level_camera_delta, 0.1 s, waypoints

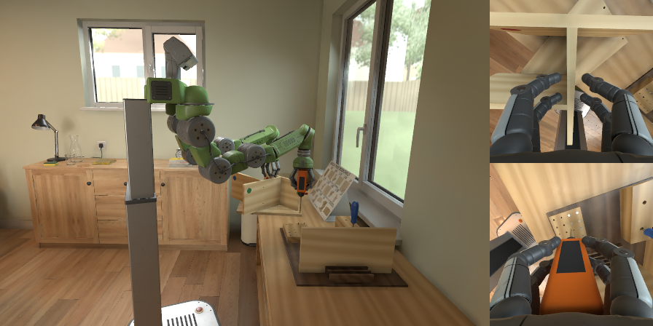R 278 384 1304, -1 100 -4, 97 0 -26, 30, tips 19 -22 144, 18 23 145, -18 26 146, -18 -25 146. L 158 412 1637, 0 100 0, 63 0 -78, 30, tips 19 23 146, 18 -23 147, -18 -23 147, -18 23 147. Base. Camera 1362, 0 20 98, 100 -1 0

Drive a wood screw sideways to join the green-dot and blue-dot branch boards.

R500499500500500500485t498535482i502451467m502449469r502550469 L501518502500500500499t500500500i500500500m500500500r500500500 B500499500
